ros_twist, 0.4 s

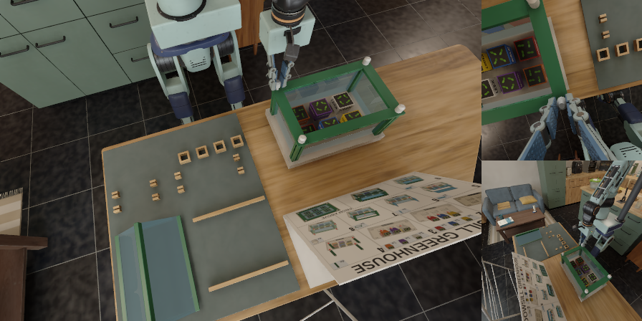R 366 182 183, 0 0 -100, 0 -100 0, 17. Base. Camera 749 -22 673, -37 7 -93, 30 95 -4

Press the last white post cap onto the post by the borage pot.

twist: {linear: {x: 0.001, y: 0.000, z: -0.048}, angular: {x: 0.00, y: 0.00, z: 0.00}}
gripper: {position: 0.009}
cmd_vel: {linear: {x: 0.000, y: 0.000}, angular: {z: 0.000}}
